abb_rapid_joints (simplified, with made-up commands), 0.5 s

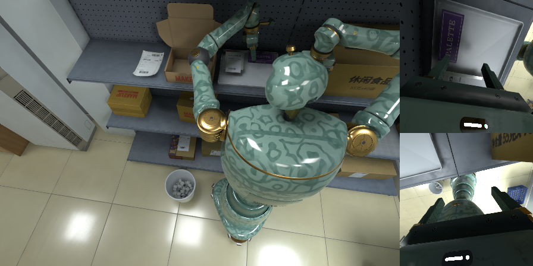R joints 135 35 -97 118 -89 110 -135, 329 -118 1251, 0 0 -100, 0 -100 0, 110. L joints 99 22 -72 73 -126 124 -80, 537 87 1193, -2 -23 -97, -100 2 1, 75. Torso joints 387. Base. Camera -347 194 1932, 47 11 -87, 14 -99 -5
T_ROB_R: MoveAbsJ [135.1,35.4,-96.6,117.9,-88.7,109.9,-134.8], v10, fine, tool0;
T_ROB_R: g_MoveTo 110.0;
T_ROB_L: MoveAbsJ [99.2,21.6,-72.2,73.0,-125.6,123.5,-80.3], v10, fine, tool0;
T_ROB_L: g_MoveTo 74.9;
Set_torso [387.5];
Set_base [0.0,0.0,0.0];

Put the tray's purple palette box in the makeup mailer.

T_ROB_R: MoveAbsJ [135.1,35.3,-96.5,117.9,-88.6,109.9,-134.8], v10, fine, tool0;
T_ROB_L: MoveAbsJ [97.9,9.2,-70.9,52.0,-128.7,119.6,-88.0], v200, fine, tool0;
